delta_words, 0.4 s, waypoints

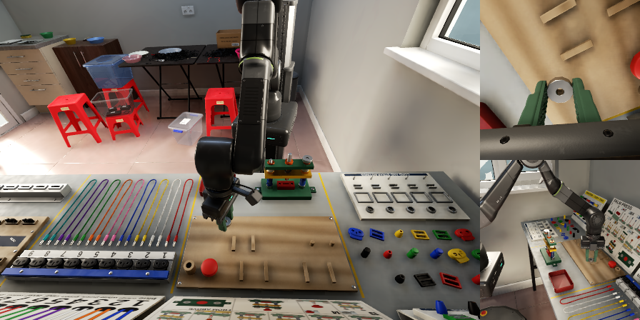R -60 493 333, 0 100 0, -41 0 -91, 28. Base. Camera 1318, -3 64 76, 100 5 0

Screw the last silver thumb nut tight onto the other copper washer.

R right 87 up 83 away 102 ccw 21 close 28 B500500500
